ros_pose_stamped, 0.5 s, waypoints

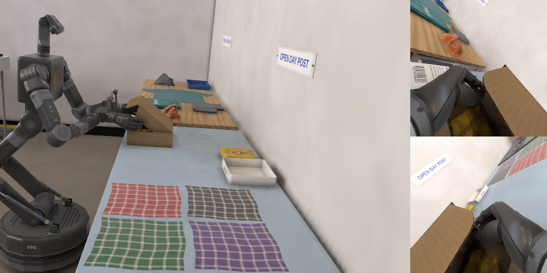R 565 -133 142, 93 33 -14, 33 -94 0, 0, tips 17 35 124, 21 52 125, 4 49 125, -13 55 121, -28 49 109. L 565 136 142, 93 -33 -14, -33 -94 0, 1, tips 15 -38 124, 23 -56 127, 4 -53 124, -13 -50 121, -28 -49 109. Base. Camera 666 -2190 674, 12 95 -28, 99 -10 10
right_pose: {position: {x: 0.5648, y: -0.1333, z: 0.1417}, orientation: {x: -0.745, y: -0.127, z: -0.645, w: 0.111}}
right_gripper: {position: 0.0005}
right_thumb: {thumb_x: 0.0167, thumb_y: 0.0351, thumb_z: 0.1237}
right_index: {index_x: 0.0211, index_y: 0.0518, index_z: 0.1246}
right_middle: {middle_x: 0.0037, middle_y: 0.0494, middle_z: 0.1252}
right_ring: {ring_x: -0.0126, ring_y: 0.0550, ring_z: 0.1206}
right_little: {little_x: -0.0279, little_y: 0.0489, little_z: 0.1093}
left_pose: {position: {x: 0.5648, y: 0.1364, z: 0.1416}, orientation: {x: 0.744, y: -0.127, z: 0.647, w: 0.111}}
left_gripper: {position: 0.0014}
left_thumb: {thumb_x: 0.0154, thumb_y: -0.0378, thumb_z: 0.1244}
left_index: {index_x: 0.0231, index_y: -0.0559, index_z: 0.1272}
left_middle: {middle_x: 0.0042, middle_y: -0.0526, middle_z: 0.1240}
left_ring: {ring_x: -0.0127, ring_y: -0.0504, ring_z: 0.1211}
left_little: {little_x: -0.0278, little_y: -0.0492, little_z: 0.1092}
base: {forward: 0.0000, left: 0.0000, turn_left: 0.000}

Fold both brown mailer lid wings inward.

right_pose: {position: {x: 0.5657, y: -0.1364, z: 0.1420}, orientation: {x: -0.747, y: -0.132, z: -0.641, w: 0.116}}
right_gripper: {position: 0.0048}
right_thumb: {thumb_x: 0.0165, thumb_y: 0.0323, thumb_z: 0.1240}
right_index: {index_x: 0.0209, index_y: 0.0539, index_z: 0.1253}
right_middle: {middle_x: 0.0034, middle_y: 0.0521, middle_z: 0.1255}
right_ring: {ring_x: -0.0126, ring_y: 0.0570, ring_z: 0.1206}
right_little: {little_x: -0.0279, little_y: 0.0509, little_z: 0.1093}
left_pose: {position: {x: 0.5655, y: 0.1330, z: 0.1399}, orientation: {x: 0.747, y: -0.133, z: 0.641, w: 0.116}}
left_gripper: {position: 0.0003}
left_thumb: {thumb_x: 0.0180, thumb_y: -0.0483, thumb_z: 0.1212}
left_index: {index_x: 0.0201, index_y: -0.0392, index_z: 0.1211}
left_middle: {middle_x: 0.0044, middle_y: -0.0500, middle_z: 0.1225}
left_ring: {ring_x: -0.0127, ring_y: -0.0504, ring_z: 0.1212}
left_little: {little_x: -0.0278, little_y: -0.0485, little_z: 0.1097}
base: {forward: -0.0002, left: 0.0001, turn_left: 0.000}
